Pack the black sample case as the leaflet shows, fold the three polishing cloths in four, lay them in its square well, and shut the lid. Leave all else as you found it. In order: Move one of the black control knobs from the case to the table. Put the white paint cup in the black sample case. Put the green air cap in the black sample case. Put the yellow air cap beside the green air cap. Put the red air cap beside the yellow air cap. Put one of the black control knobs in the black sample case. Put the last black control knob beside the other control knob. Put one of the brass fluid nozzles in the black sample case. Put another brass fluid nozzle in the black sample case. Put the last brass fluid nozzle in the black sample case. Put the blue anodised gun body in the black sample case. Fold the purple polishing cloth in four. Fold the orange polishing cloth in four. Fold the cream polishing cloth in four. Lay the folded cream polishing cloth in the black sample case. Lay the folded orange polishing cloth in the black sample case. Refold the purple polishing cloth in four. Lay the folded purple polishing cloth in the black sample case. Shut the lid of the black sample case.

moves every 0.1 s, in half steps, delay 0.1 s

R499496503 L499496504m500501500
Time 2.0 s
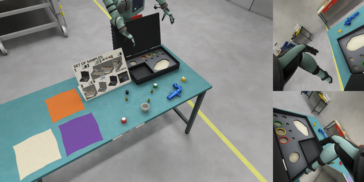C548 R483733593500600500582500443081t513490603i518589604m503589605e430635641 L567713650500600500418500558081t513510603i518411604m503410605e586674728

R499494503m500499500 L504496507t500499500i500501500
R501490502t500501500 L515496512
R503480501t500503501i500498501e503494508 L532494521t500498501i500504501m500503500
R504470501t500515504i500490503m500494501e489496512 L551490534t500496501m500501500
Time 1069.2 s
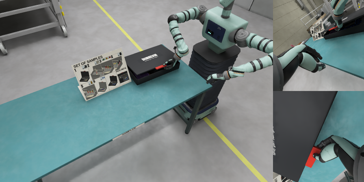C548 R557762556405529489530595489005t513532603i518549605m503550605e574696624 L633748494475596515597526497016t513475604i518446605m503446605e731681496

R492506501502502499500
R492508501504502501500
R492508501
R492508501502500499500
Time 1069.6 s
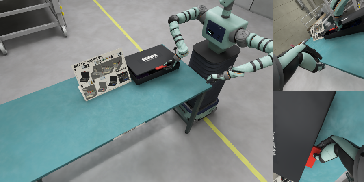C548 R557764556405529492530595491005t513532603i518549605m503550605e576697622 L633748494475596515597526497016t513475604i518446605m503446605e731681496

R492510501503500501500
R492510501504500501500
R492510501504500501500
R492510501
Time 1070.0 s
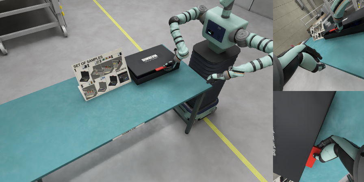C548 R557766555404528492529596493005t513532603i518549605m503550605e577699621 L633748494475596515597526497016t513475604i518446605m503446605e730681496

R492508501503500501500
R492508503504500501500
R492510503
R492510501502500499500
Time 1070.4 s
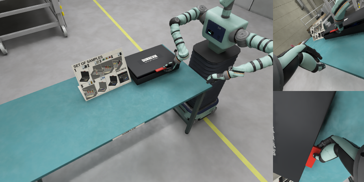C548 R557768555404527493527596496005t513532603i518549605m503550605e578700619 L633748494475596515597526497016t513475604i518446605m503446605e730681496

R492508501503500501500
R492506503503500501500e508500491
R492506503502500499500e509496489
R492506503502500499500e508496491
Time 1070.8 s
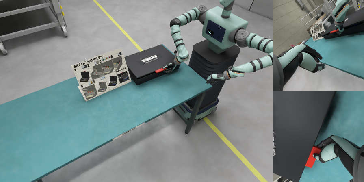C548 R557771555404526493526596498005t513532603i518549605m503550605e579701617 L633748494475596515597526497016t513475604i518446605m503446605e730681496

R492506503503500501500e507500489
R492504503e506502492
R492504501502500499500
R492502503
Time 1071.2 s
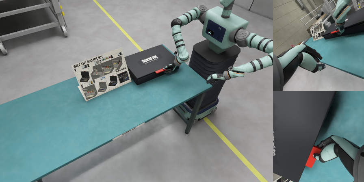C548 R557773555403525493525597500005t513532603i518549605m503550605e581701616 L633748494475596515597526497016t513475604i518446605m503446605e730681496

R492504503502502499500
R492504503
R492504503502500499500
R492504503502500499500
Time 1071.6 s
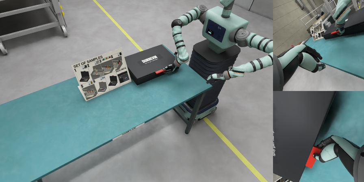C548 R557774555403525494525597501005t513532603i518549605m503550605e582702615 L633748494475596515597526497016t513475604i518446605m503446605e730681496

R492506503502500499500
R492508503502500499500
R499496503500500500500
hold
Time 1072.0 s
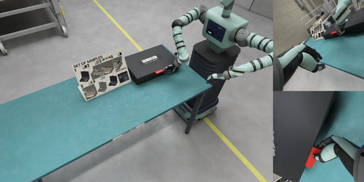C548 R557774555403524494524597502005t513530604i518548604m503548605e582702614 L633748494475596515597526497016t513475604i518446605m503446605e730681496

hold
hold
hold
hold
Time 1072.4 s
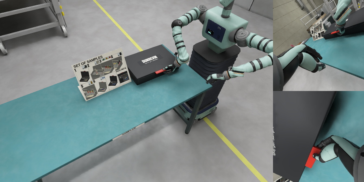C548 R557774555403524494524597502005t513531603i518549605m503549605e582702614 L632748494475596515597526497016t513475604i518446605m503446605e730681496

hold
R499502503
R499504503
R497506503499500498500
hold
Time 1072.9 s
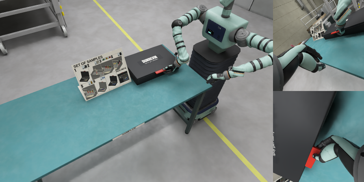C548 R557774555403523494523597502006t513530604i518548604m503548605e582702614 L633748494475596515597526497016t513475604i518446605m503446605e730681496

Rt501512495i499493497m500497498
hold
R496504501
hold
Rt501513496i500494498m500499500
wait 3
R499500503t500508498i500496499
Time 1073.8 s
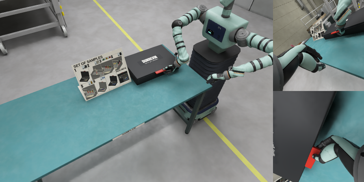C548 R557775555403523494523597502006t513528603i518547604m503548604e582702614 L633748494475596515597526497016t513475604i518446605m503446605e730681496

R496500501t500501500i500499500m500499500
Rt500499500i500501500m500501500
Ri500500499m500500499
R501498502499500496500i500500499m500501500
